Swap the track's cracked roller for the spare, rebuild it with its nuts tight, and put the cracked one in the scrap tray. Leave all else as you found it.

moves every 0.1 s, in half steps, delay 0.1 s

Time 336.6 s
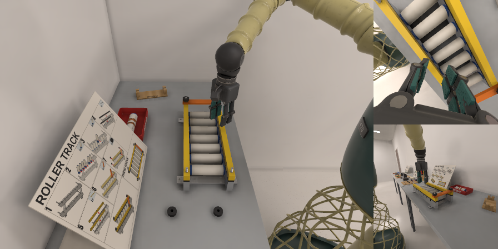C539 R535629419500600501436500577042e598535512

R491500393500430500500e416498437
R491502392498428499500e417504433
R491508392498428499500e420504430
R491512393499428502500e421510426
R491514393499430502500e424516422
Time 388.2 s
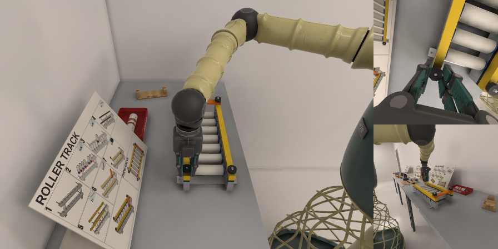C539 R505640368501600500600499503025e556563476

hold
hold
R500498500500492500500
R500500500500456500500e499502502
R500500500500418500500e500502500
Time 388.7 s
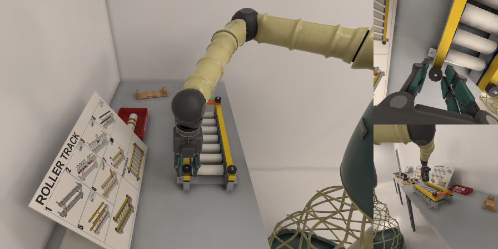C539 R505641368501600500600499506037e556563476

R500500500500400500500e498498499
R500498500500398500500e499496498
R501500498500398500500e499498498
R501500498502396501500e498500499
R500500500502396501500
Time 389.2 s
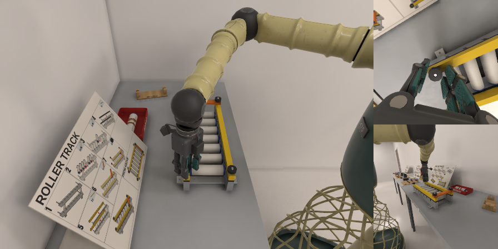C539 R505641368501600500559500581037e556563476

R500498500500398500500e500496500
R500498500500396500500e500502500
R500500500500396500500
R500500500502396501500e499492498
R501498498502396501500e497500495
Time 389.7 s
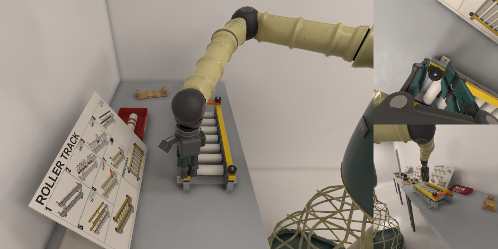C539 R505641368500600500465500594037e556561475

R501498498500396500500e501500502
R500498500500396500500e501496502
R500502500502398501500e499498498
R501500498502398501500e499496498
R501498498500396500500e501496502
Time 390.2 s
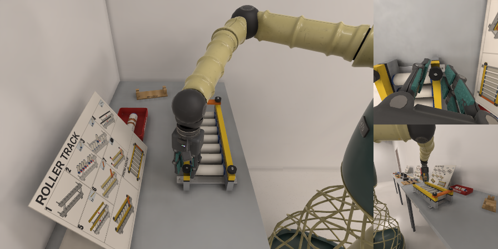C539 R505641368500600500405500532037e556561475

R500498500500396500500e501496498
R500500500502396501500e501498502
R500502500502396501500e501502502
R498498499500396500500e501494502
R502502499501398498500e501498502
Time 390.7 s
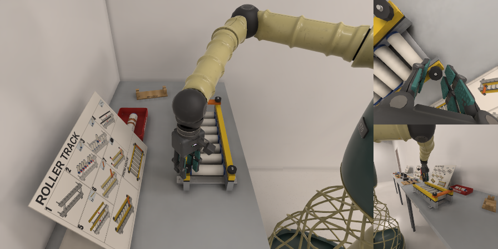C539 R504640368499600500427499432037e556560475

R502498501502400501500e501498502
R500500500502400501500e501500502
R501500498500402500500e500496500
R501500498501402498500e500500500
R500496500502402501500e500498500
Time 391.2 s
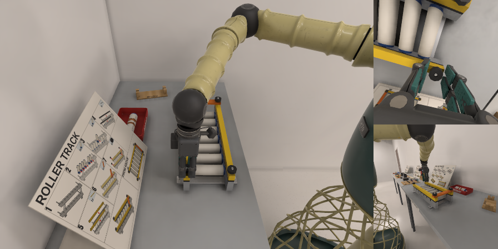C539 R505641368499600500514500401037e556560475

R500502500502402501500e500500500
R500498500500432500500
R500500500500472500500
R500498500500494500500
R500500500500500500463
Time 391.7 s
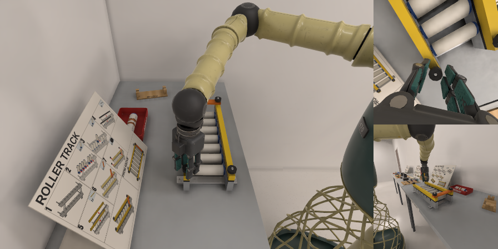C539 R505640368500600499573500431037e556559475

hold
hold
hold
hold
hold
